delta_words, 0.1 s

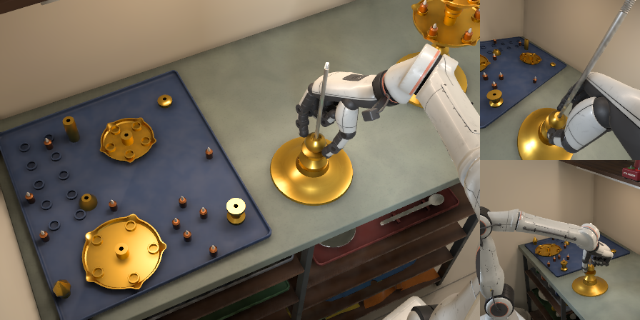R 149 1068 791, -23 96 -18, -67 -3 74, 25, tips 22 34 176, 22 100 178, 9 61 101, -14 57 89, -31 55 81. Base. Camera 1182, 0 82 57, 100 1 0

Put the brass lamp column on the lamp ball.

R right 7 up 24 away 8 close 2t500502500i500497500m500500504r500500505l500500504 B500500500
